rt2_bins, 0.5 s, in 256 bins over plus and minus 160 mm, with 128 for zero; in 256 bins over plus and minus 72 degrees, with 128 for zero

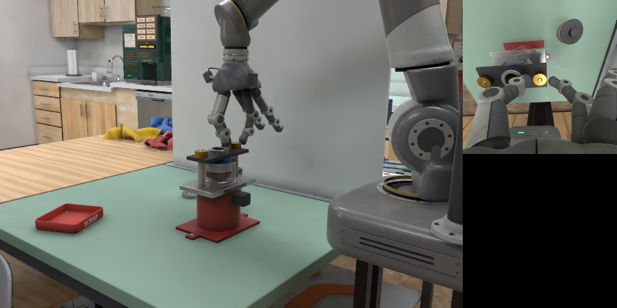R 506 -11 211, 0 0 -100, -8 -100 0, 33, tips 0 -29 176, 30 123 159, 0 27 178, -30 125 157. Camera -218 831 415, 64 -74 -22, -75 -66 1

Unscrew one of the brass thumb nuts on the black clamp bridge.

0 128 128 125 128 128 34 209 128 131 128 128 128 128 128 124 128 128 128 128
